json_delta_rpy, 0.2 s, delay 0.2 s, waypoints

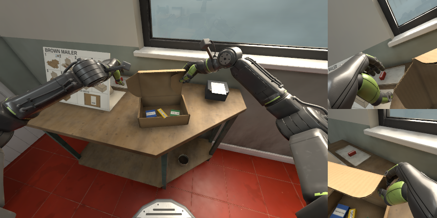R 618 -83 170, -7 63 -77, 99 14 3, 0, tips 13 43 122, 22 57 125, 5 57 124, -13 54 122, -28 55 109. L 614 202 189, 51 -10 -85, -85 -19 -49, 56, tips 15 -11 124, 21 -82 125, 4 -82 125, -13 -83 122, -27 -85 109. Base. Head 0 44. Camera 105 0 460, 72 0 -69, 0 -100 0

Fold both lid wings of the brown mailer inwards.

{"right": {"position": {"x": -0.5, "y": 0.0, "z": -1.3}, "rotation": {"roll": -0.1, "pitch": 0.0, "yaw": 0.1}, "thumb": {"thumb_x": 3.1, "thumb_y": 28.3, "thumb_z": -16.2}, "index": {"index_x": -1.9, "index_y": -20.6, "index_z": -10.0}, "middle": {"middle_x": -0.3, "middle_y": -11.9, "middle_z": -6.9}, "ring": {"ring_x": 0.0, "ring_y": 0.1, "ring_z": 0.0}, "little": {"little_x": 0.1, "little_y": -0.1, "little_z": 0.0}}, "left": {"position": {"x": 10.1, "y": -25.6, "z": -3.1}, "rotation": {"roll": 1.6, "pitch": -4.9, "yaw": -2.1}, "thumb": {"thumb_x": 0.1, "thumb_y": 0.2, "thumb_z": 0.0}, "index": {"index_x": 0.0, "index_y": -0.2, "index_z": 0.0}, "ring": {"ring_x": 0.0, "ring_y": -0.1, "ring_z": 0.0}, "little": {"little_x": 0.0, "little_y": -0.1, "little_z": 0.0}}, "base": {"forward": 0.2, "left": -0.4, "turn_left": 0.0}}
